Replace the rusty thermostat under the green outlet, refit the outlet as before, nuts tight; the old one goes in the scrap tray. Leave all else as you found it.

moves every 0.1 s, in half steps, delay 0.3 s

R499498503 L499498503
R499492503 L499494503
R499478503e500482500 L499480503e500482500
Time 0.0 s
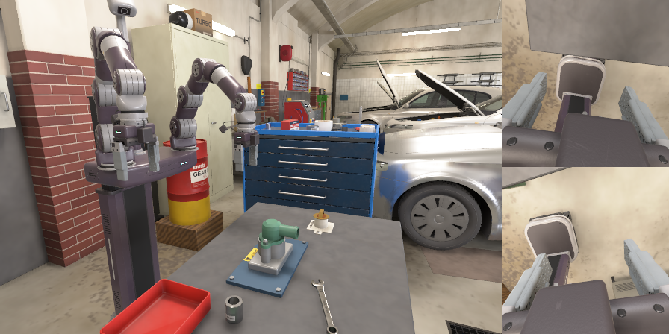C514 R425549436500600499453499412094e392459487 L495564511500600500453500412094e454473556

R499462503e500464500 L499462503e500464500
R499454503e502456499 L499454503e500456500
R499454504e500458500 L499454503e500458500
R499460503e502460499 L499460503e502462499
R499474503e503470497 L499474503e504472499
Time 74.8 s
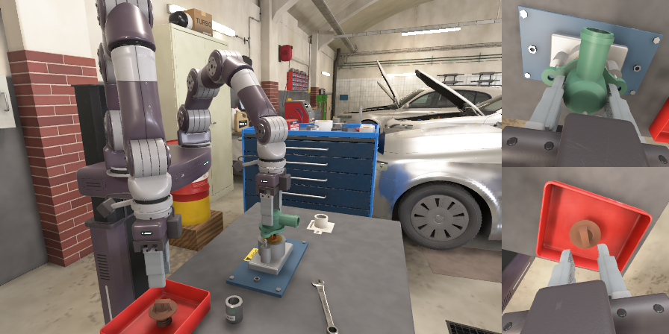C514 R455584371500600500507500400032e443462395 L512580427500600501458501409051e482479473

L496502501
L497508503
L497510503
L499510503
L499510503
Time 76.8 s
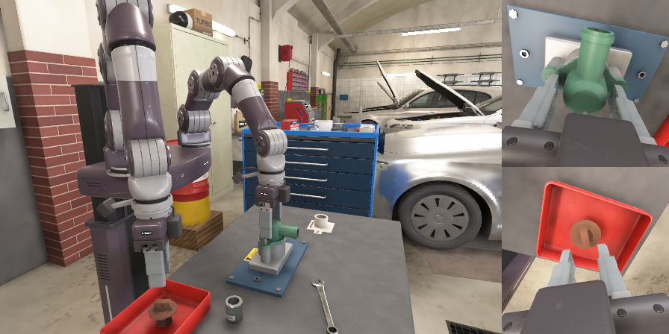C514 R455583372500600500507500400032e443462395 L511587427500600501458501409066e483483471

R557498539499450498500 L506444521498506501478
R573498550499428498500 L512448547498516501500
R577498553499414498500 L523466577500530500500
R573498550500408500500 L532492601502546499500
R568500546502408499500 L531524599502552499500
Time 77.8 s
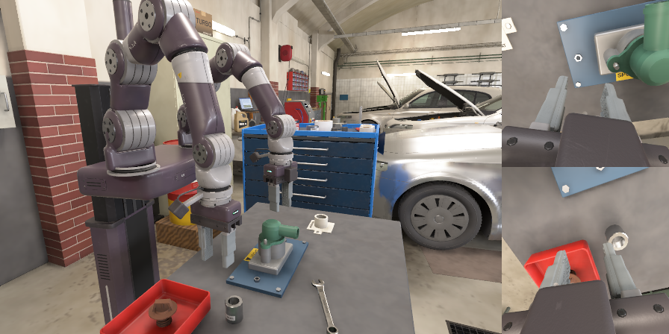C514 R483584388499600500590500456045e460463406 L520582450500600499425499434044e488473485

R555530540502424499500
R532550525501440497500 L499498503500500500500
R515548512501460497500
R504524505
R499506503499496498500
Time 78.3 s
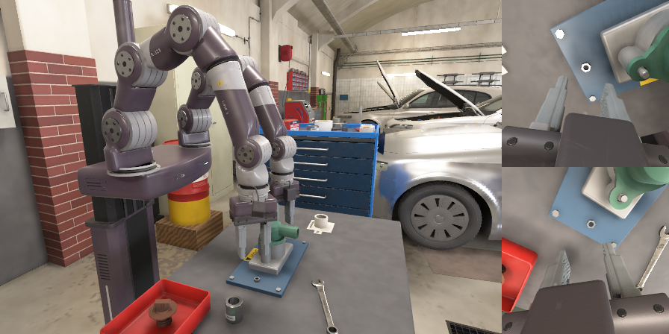C514 R501588399499600500594501535045e472469413 L521595453500600500415500448044e492481482

hold
hold
R499524503500496500482 L499526503500504500482
R499550503500494500500 L499554503500506500500
R500554500 L499558503500504500500
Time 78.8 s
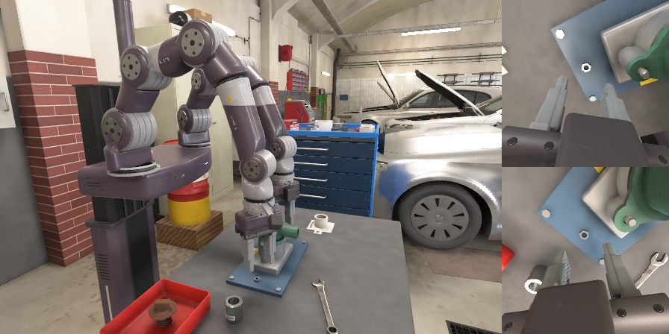C514 R503594400500600500586500551045e476474412 L521595453500600500415500448044e492481482

R500540500499498498500 L501542502
R497522503 L499522503
R497504503
hold
R498496501500500500474 L497498503499500498474
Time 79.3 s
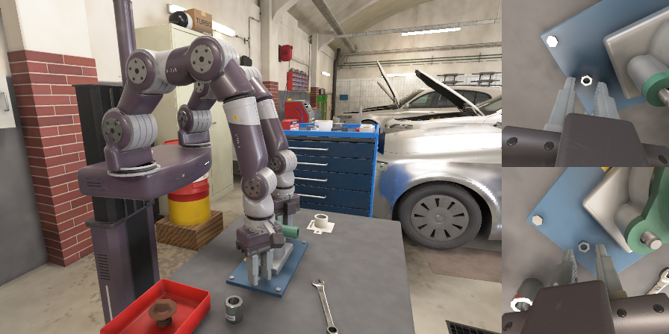C514 R504605400500600500584500554027e480483410 L521606453500600500413500451026e495489480

hold
hold
hold
hold
hold
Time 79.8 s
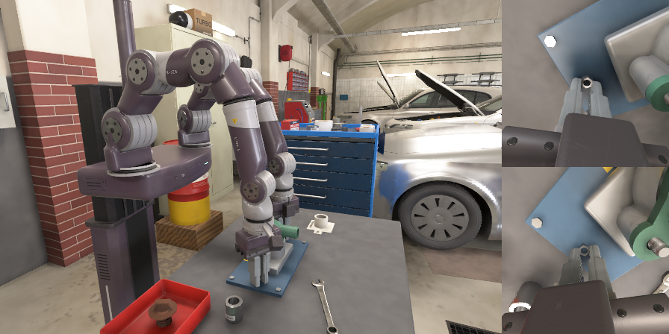C514 R503606400500600500584500554012e481483410 L521607453501600500413500451012e495490480

R499474503 L498474501
R499446503 L498444501
R499416503500502500500 L497416503
R499400504 L497400503501498502500
R502406510501502502500 L494406496
R506428521501502502500 L492428484
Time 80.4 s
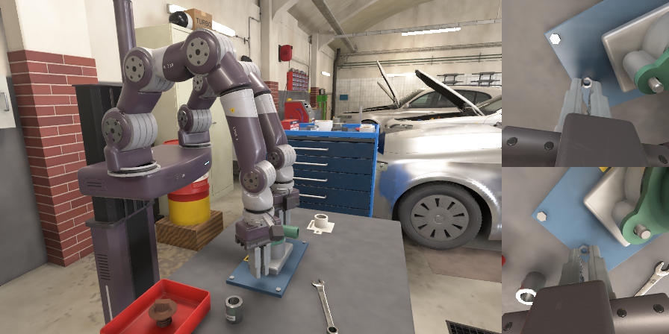C514 R503598400501600500584499554012e478478411 L521599453501600499413500451012e493485481

R517458543501504502500 L483458459
R525482563 L474482439500498500500
R521504558 L476506445
R512518540 L483520464
R506516521 L489516483
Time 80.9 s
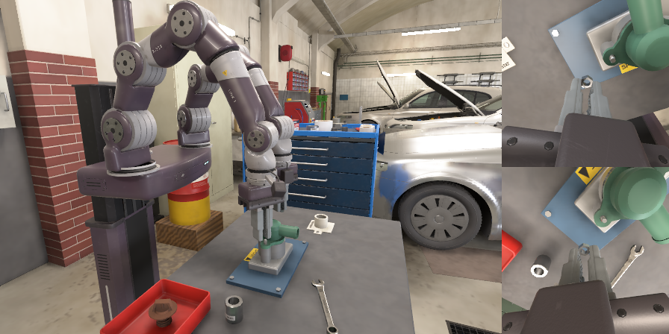C514 R506579407500600500586500552012e470464418 L518581447500600500414500450012e486472484

hold
hold
hold
R498510501 L497510503
R498522501497502499500 L498520505
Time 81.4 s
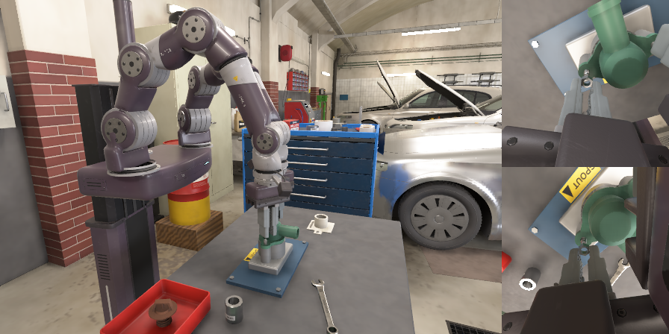C514 R509582414500600500586500552012e473466423 L515584440500600500414500449012e484476478

R498520501 L499518503
R499512503 L499512503
R497506503 L499506503
R496504501 L499502503
hold
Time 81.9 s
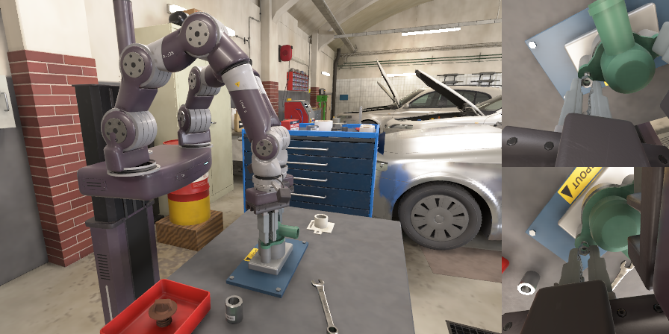C514 R509586414500600499586500551012e475468423 L515587440500600500414500449012e485478478

L499500503
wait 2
R499500503 L498500501
R499502503 L498502501
R496502501 L499504503
R496504501
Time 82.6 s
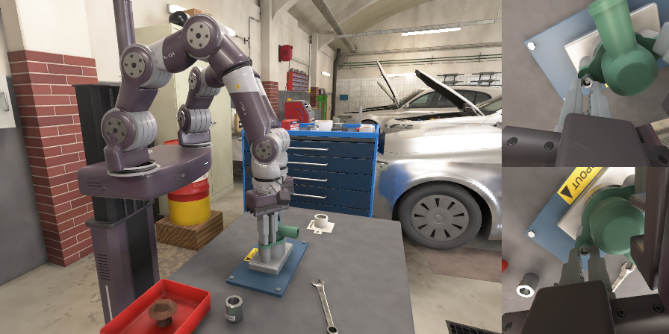C514 R509587414501600499586500551012e476469423 L515588440500600500414500449012e486479477

hold
R496504501500508500500 L499500503501508502500
R494502500500548500500 L504500505501548502500
R489502500500592500500 L508498505500592500500
R487502500501614502500 L510498505499612498500
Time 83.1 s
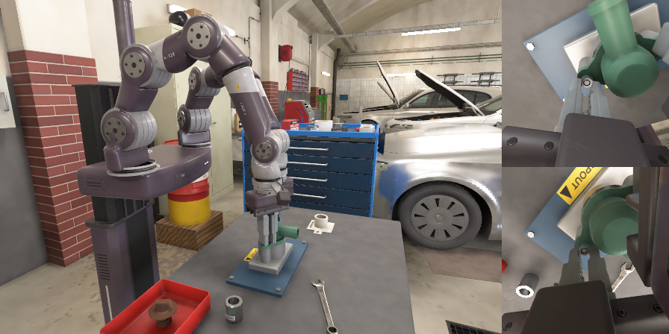C514 R509587414501600499586500551012e476469423 L515589440500600499414500449012e486479477

R488502502501616502500 L510498503501614497500
R489502504499616503500 L510498498501616497500
R489502506499618503500 L509498497499616498500
R490502508500618500500 L507498495499616498500
R493502509500612500500 L506498494499612498500
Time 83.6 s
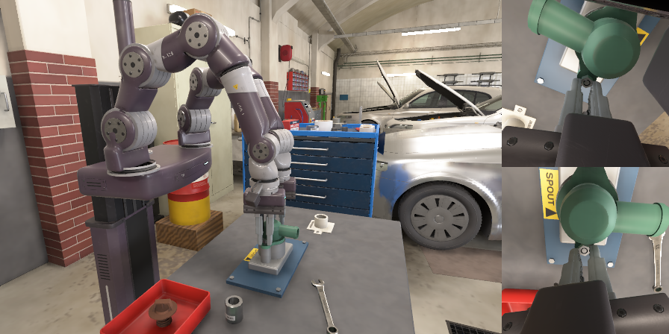C514 R507588413500600500593500464012e475469422 L517589440499600500407499536012e488481477

R495502508501596502500 L502498495499596498500
R496502508501572502500 L501498496499572498500
R498502505500540500500 L499498498500538500500
R497502503500514500510 L499498503500512500510
R496502501500504500506 L499498503500502500506
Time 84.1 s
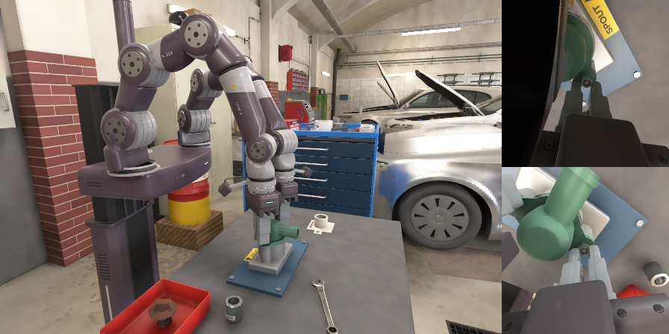C514 R505588415500600500528500404012e475468423 L519589438500600500473500596012e488482476

hold
hold
hold
hold
R499498503500492500500 L497498503500492500500
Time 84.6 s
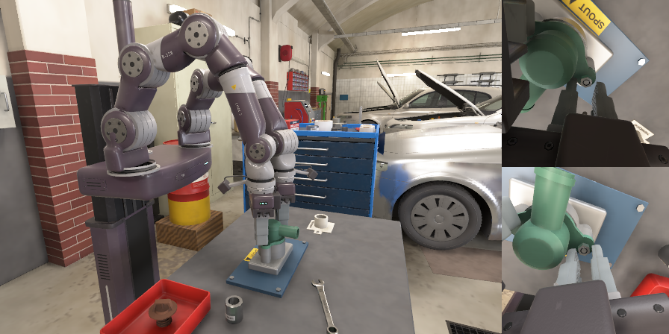C514 R505588415500600500510500400018e475469423 L519589438499600500490500600022e488482476

R499498498500450500500 L496498506500452500500
R502498493500408500500 L493498509500408500500
R504498492500390500500 L491498510500388500500
R504498494499384498500 L491498510500384500500
R507498495499384498500 L490498508500384500500
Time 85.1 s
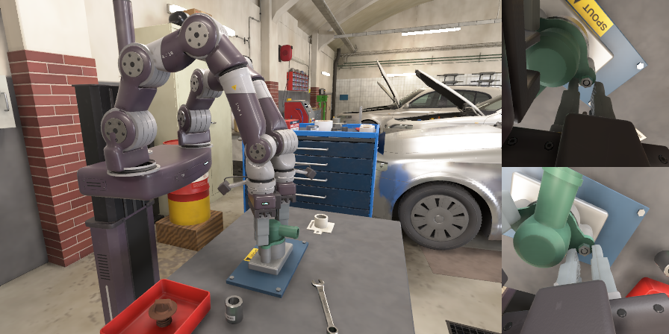C514 R505588415500600500526500403018e475469423 L519589438499600500475500597018e488482476

R508498499500384500500 L489498506500384500500
R509498501500384500500 L489500504500384500500
R510498503499386498500 L488500502500386500500
R508498504499394498500 L489498500500396500500
R506498504500412500482 L491498499500412500482
